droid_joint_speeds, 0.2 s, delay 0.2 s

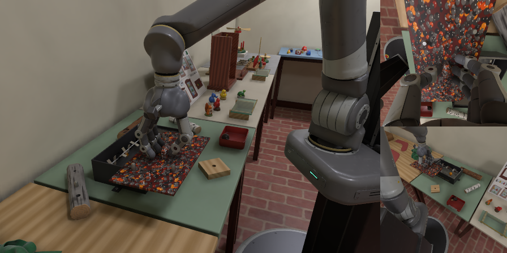R joints -26 16 -31 109 -9 68 3, 544 -13 161, 0 0 -100, 86 -52 0, 20, tips 0 -15 176, 30 34 178, 0 29 178, -30 34 178. Torso joints 623. Base. Camera 618 625 528, -18 -89 -43, -98 19 2

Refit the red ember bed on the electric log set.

[0.47, 0.27, -0.02, -0.34, 0.11, 0.14, -0.55, 0.96, 0.000, 0.000, 0.000, 0.000, 0.000, 0.000, 0.000, 0.000, 0.000, 0.000, 0.000, 0.000, 0.000, 0.000, 0.000, 0.00]
